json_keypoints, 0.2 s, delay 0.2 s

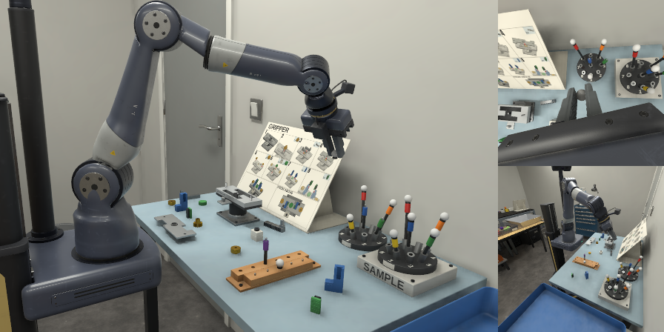R 573 -214 270, 53 16 -83, 28 -96 -1, 17. Base. Camera -155 -959 480, 52 82 -24, 85 -53 2
{"arm": {"points": [509.7, -234.0, 370.1, 568.2, -196.9, 270.4, 578.4, -231.9, 270.1]}, "base": [0.0, 0.0, 0.000]}

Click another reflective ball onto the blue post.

{"arm": {"points": [594.4, -234.7, 323.5, 656.9, -207.4, 224.3, 661.9, -226.8, 224.1]}, "base": [0.1, 0.1, 0.000]}
